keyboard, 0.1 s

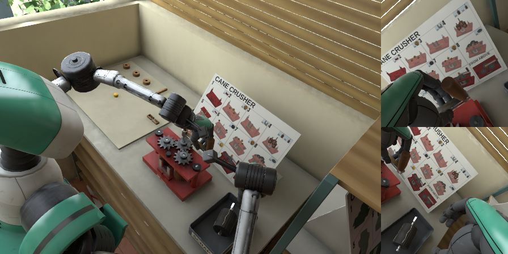R 195 588 390, 0 100 0, 52 1 86, 44, tips 15 17 124, 23 76 126, 6 77 126, -10 40 66, -21 39 59. L 93 647 606, 5 100 -3, -75 2 -66, 10, tips 15 -36 123, 23 -61 125, 6 -61 124, -11 -43 56, -22 -42 51. Base. Camera 846, 6 68 73, 100 -9 0

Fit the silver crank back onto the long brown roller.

L> x10
